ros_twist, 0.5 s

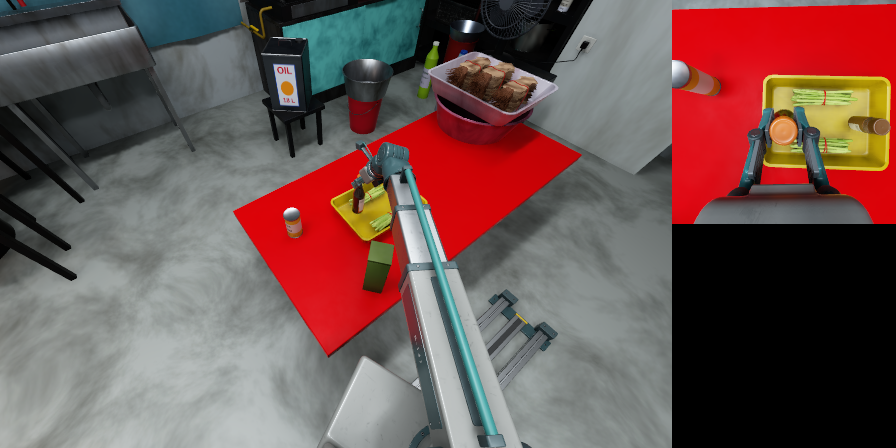R 661 489 222, 19 49 -85, 93 -37 0, 25. Base. Camera 18 207 926, 51 30 -81, 51 -86 0

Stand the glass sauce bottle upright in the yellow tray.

twist: {linear: {x: 0.000, y: -0.001, z: -0.115}, angular: {x: 0.00, y: 0.00, z: 0.00}}
gripper: {position: 0.017}
cmd_vel: {linear: {x: 0.000, y: 0.000}, angular: {z: 0.000}}
